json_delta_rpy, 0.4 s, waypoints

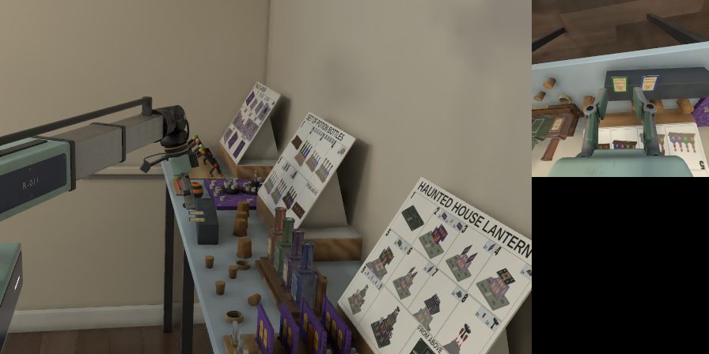R 513 732 913, 26 -3 -96, 9 100 0, 42. Base. Camera 315 -989 1429, 22 94 -25, 98 -21 5

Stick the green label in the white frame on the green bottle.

{"arm": {"position": {"x": -1.6, "y": -1.0, "z": -40.9}, "rotation": {"roll": 0.1, "pitch": 0.0, "yaw": 0.0}}, "base": {"forward": 0.0, "left": 0.3, "turn_left": 0.0}}
